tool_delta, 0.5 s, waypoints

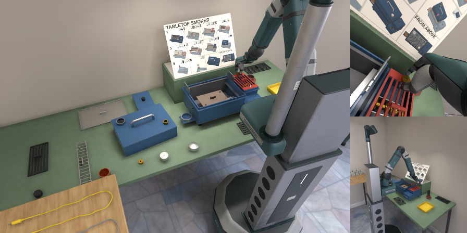R 363 803 1215, 0 100 1, -21 -1 98, 16, tips 17 25 125, 15 67 126, 7 45 69. Base. Camera 960, -2 69 72, 100 3 0

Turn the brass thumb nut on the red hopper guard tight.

R500500500500500500484t490515499i511484498m500500500 B500500500
